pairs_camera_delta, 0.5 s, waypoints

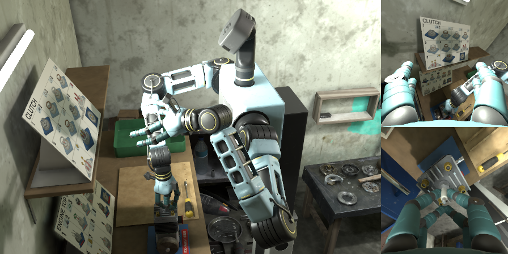R -79 292 1508, 12 85 51, 52 -49 70, 5, tips 19 -11 131, 19 10 131, -19 6 130, -19 -5 130. L -116 -13 1134, -81 3 58, 40 -69 60, 112, tips 19 66 131, 19 -66 131, -19 -66 131, -19 66 131. Base. Camera 1305, -3 -83 -55

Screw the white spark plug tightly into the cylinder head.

R: position x=-21 y=+4 z=-6 rotation rx=+2.5 ry=+59.5 rz=+39.2 grip=-5 thumb thumb_x=+0 thumb_y=+13 thumb_z=-6 index index_x=+0 index_y=-21 index_z=-11 middle middle_x=+0 middle_y=-17 middle_z=-9 ring ring_x=+0 ring_y=+17 ring_z=-10 | L: position x=+0 y=+0 z=+0 rotation rx=-0.1 ry=+0.0 rz=+0.0 | base forward=+0 left=+0 turn_left=+0.0
